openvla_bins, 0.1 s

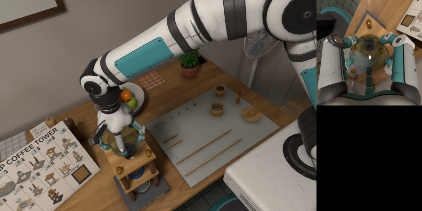R -114 103 695, 11 68 73, -22 -70 68, 91, tips 0 -54 147, 51 -17 147, 32 43 147, -31 43 146, -51 -17 147. Base. Camera 949, -10 -67 -73

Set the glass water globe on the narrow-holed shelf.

128 130 130 128 128 128 122 128 128 128 128 128 128 129 127 128 127 128 128 128 128 128 128 128 128
